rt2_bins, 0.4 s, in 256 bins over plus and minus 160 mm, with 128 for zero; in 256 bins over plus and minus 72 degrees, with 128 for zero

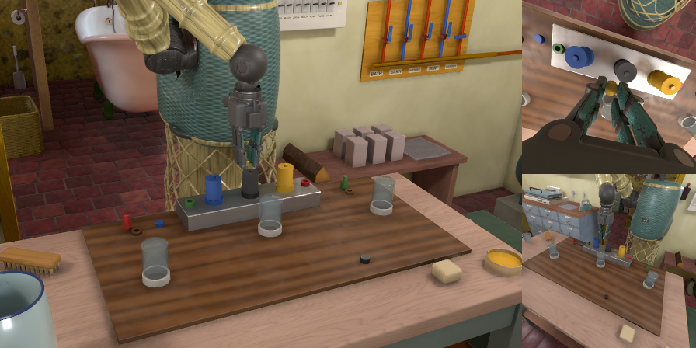R 664 -131 176, 1 0 -100, -9 100 0, 20. Camera 1878 -522 731, -85 30 -42, 32 95 3

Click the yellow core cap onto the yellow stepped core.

0 109 196 130 128 128 128 234
